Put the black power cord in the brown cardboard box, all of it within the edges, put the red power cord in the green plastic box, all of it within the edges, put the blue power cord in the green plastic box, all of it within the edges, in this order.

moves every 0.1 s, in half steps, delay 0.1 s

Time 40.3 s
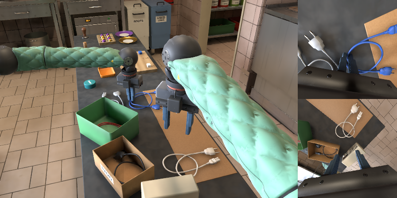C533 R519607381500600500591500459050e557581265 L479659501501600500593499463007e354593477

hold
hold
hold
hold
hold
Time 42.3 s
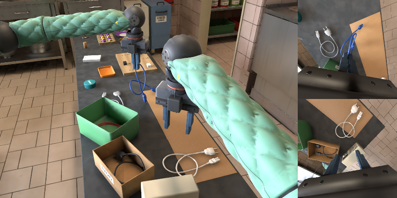C533 R520607381500600500591500459050e557581264 L487610493499600501596501470004e362565473

L483418443500480500500
L475430434500476500500
L468440424500472500500
L458456416500470500500
L453470413499470499500
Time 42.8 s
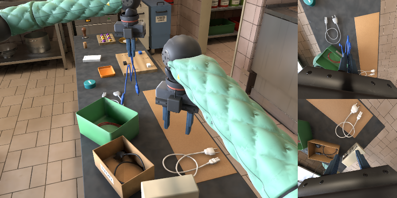C533 R520606381500600500591500459050e557581264 L482591477499600502600501491004e356556474

L449480409497470500500
L447490407497468500500
L450498407499468501500
L452504412499470501500
L457506423499476501500
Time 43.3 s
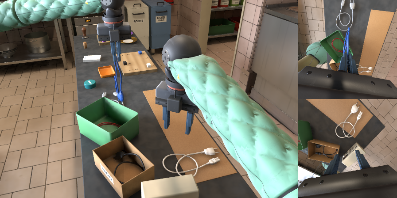C533 R519606381500600500591500459050e557581264 L470588453499600501598500519004e347555476

L462506435499480499500
L470504449499482499500
L475502458500486500500e496498501
L481500471499490501500
L488498481
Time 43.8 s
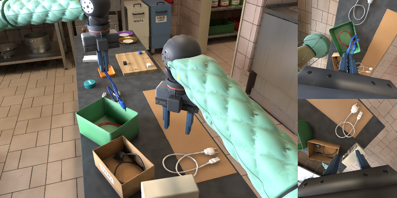C533 R519606381500600500591500459050e557581264 L462590439500600501594500534004e343553477

hold
hold
L496498498
hold
hold
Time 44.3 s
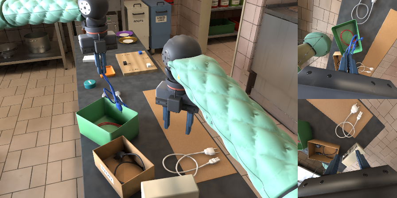C533 R520607381500600500591500459050e557581264 L461590437499600500593501536004e343553477

hold
hold
hold
hold
L500492503
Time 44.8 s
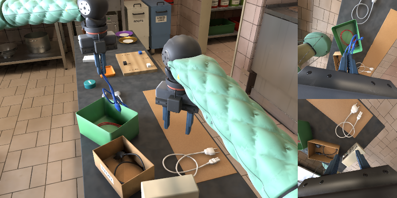C533 R520607381500600500591500459050e557581264 L461590437499600500593501536004e343553477

L504486504
L507478507
L510470508501502499500
L511458509501504499500
L511448509500506500500
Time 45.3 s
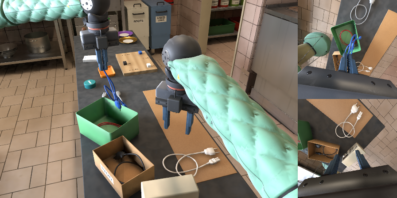C533 R520607381500600500591500459050e557581264 L463586439499600501594500535004e345551476

L510440505499508499500
L506436500499512499500e513458485
L500440492501516499500e507438480
L495444486501520499500e506450483
L491454481500520500500
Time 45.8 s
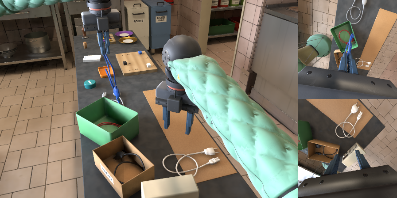C533 R519606381500600500591500459050e557581264 L465571439500600501597500525004e346539472

L490466480500518500500
L487478480500516500500
L485484478500516500500
L487492482500512500500
L491496487500508500500
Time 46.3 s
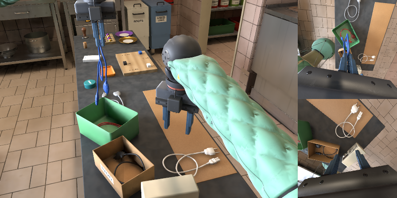C533 R519607381500600500591500459050e557581265 L463565434500600501600500509004e345537472

hold
L497496497500502500500
hold
L496498498
hold
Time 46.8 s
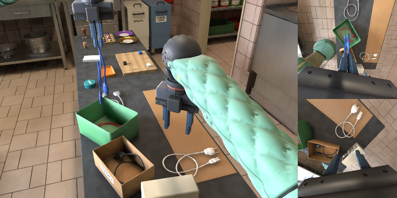C533 R520607381500600500591500459050e557581265 L463565433500600501600500506004e346537472

hold
hold
hold
hold
hold
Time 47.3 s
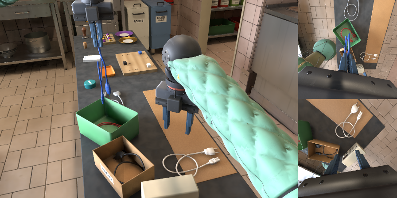C533 R519607381500600500591500459050e557581265 L462565433500600501600500506004e345537472

hold
hold
hold
hold
hold
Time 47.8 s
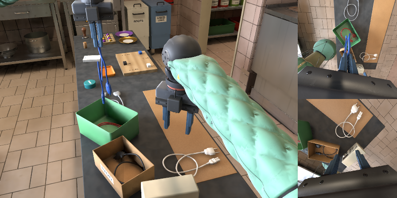C533 R519607381500600500591500459050e557581265 L462565433500600501600500506004e345537472

hold
hold
hold
L502508496499504499500
L507524493499510499500
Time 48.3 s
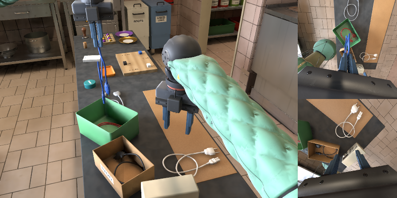C533 R519607381500600500591500459050e557581265 L463565433500600501600500506004e346538472

L516546491500518500500
L522562488500524500500
L523574484500526500500e534544504
L522578485500524500500
L519574485499520499500
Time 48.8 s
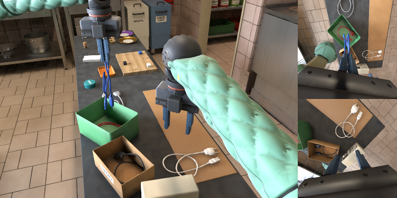C533 R520607381500600500591500459050e557581265 L468581430500600500599500487004e352547473

L515570486499516499500
L515560486500512500500
L515556486500508500500
L509550489500506500500
L500554497
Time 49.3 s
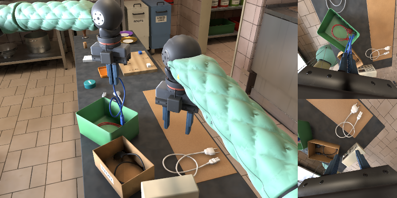C533 R520607381500600500591500459050e557581265 L473598427500600499597500476004e357557474

L488556511501502499500
L478560523
L468556530499502499500
L462556535
L457552536500502500500e458532514
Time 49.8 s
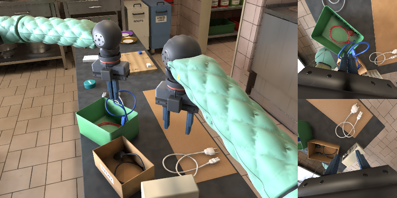C533 R519606381500600500591500459050e557581265 L469613432500600499596499474004e349566477

L456550541500502500500
L456546541500504500500
L459544535
L468532527501502499500
L478520517
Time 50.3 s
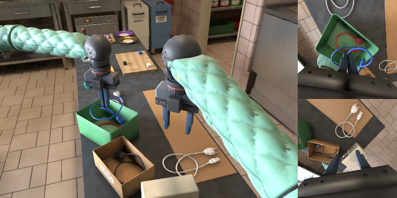C533 R519606381500600500591500459050e557581264 L458627441500600499596499471004e337573480

L488508508
hold
hold
hold
hold
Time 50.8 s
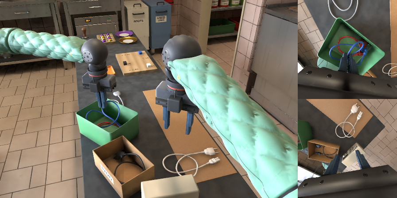C533 R520607381500600500591500459050e557581264 L456629443501600500596499471004e335574481

hold
hold
L487514512
L476534524501500501500
L470548533
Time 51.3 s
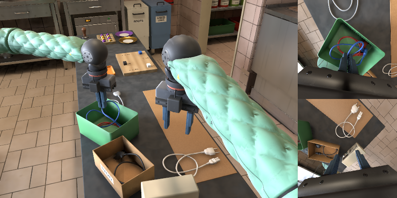C533 R520607381500600500591500459050e557581264 L455631445500600500596500471004e333576481

L473552530
L479556522
L487556512
L493552507e500526500
Re501506510 L494544505
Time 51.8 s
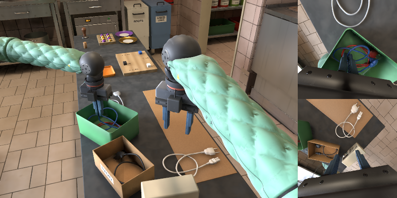C533 R520607381500600500591500459050e557581264 L450646451500600500596500471004e328583482

L494524503
hold
hold
hold
hold
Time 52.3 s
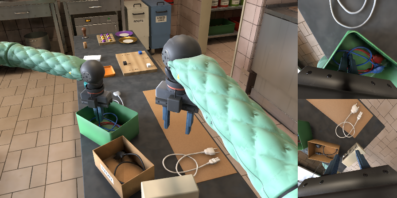C533 R519606381500600500591500459050e557582264 L450651452500600500596500471004e327585482

hold
hold
hold
hold
hold
L499498499500500500518
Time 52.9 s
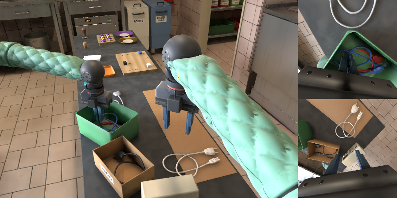C533 R519607381500600500591500459050e557582265 L450651452500600500596500471004e327585482

hold
hold
hold
L497494500
L497480500
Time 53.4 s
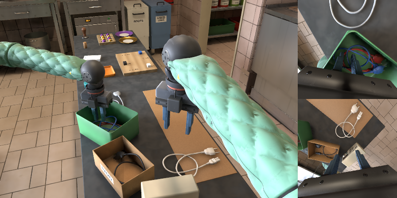C533 R520607381500600500591500459050e557582264 L450651451500600500596500471022e327585482

L497460500
L497446500
L499438499
L499424499
L497414500e509456498
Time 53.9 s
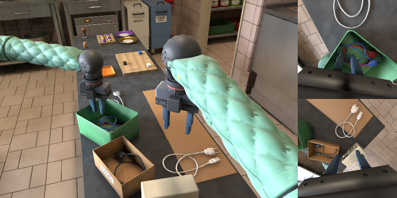C533 R519607381500600500591500459050e557582264 L450637451500600500596500471022e327578482

L497406500
L500402500
L499402499
L497410500
L497424500
